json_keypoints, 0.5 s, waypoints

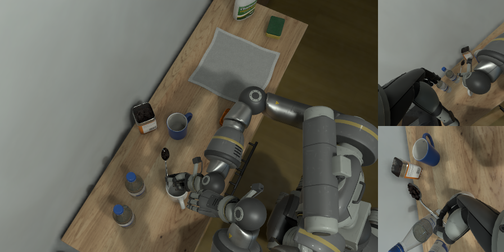R 687 189 161, 87 46 -20, 1 -43 -90, 0, tips 16 32 91, 17 42 91, 6 38 53, -9 36 47, -18 35 43. L 502 241 390, 0 0 -100, -100 0 0, 81, tips 13 10 103, 18 -89 104, 3 -90 105, -11 -90 102, -24 -88 86. Camera 453 461 1470, 18 -34 -92, -88 -47 0
{"right": {"points": [583.2, 134.2, 184.9, 686.9, 193.4, 169.5, 687.2, 184.8, 151.5], "thumb": [15.6, 32.1, 90.6], "index": [16.6, 41.8, 91.2], "middle": [5.5, 37.7, 53.0], "ring": [-8.7, 36.3, 47.2], "little": [-18.2, 34.8, 42.8]}, "left": {"points": [501.6, 240.5, 509.9, 451.5, 240.5, 389.8, 552.1, 240.5, 390.0], "thumb": [12.6, 10.3, 103.3], "index": [17.7, -89.0, 104.3], "middle": [3.4, -89.5, 105.3], "ring": [-10.6, -90.1, 102.1], "little": [-23.6, -87.9, 85.7]}}

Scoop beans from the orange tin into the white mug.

{"right": {"points": [507.4, 162.7, 160.6, 594.6, 244.2, 144.5, 596.6, 236.0, 126.3], "thumb": [16.2, 43.0, 84.7], "index": [18.2, 30.7, 83.1], "middle": [5.5, 37.8, 53.0], "ring": [-9.0, 35.7, 46.8], "little": [-17.7, 34.4, 43.1]}, "left": {"points": [501.6, 240.4, 509.9, 451.5, 240.3, 389.8, 552.1, 240.4, 390.0]}}
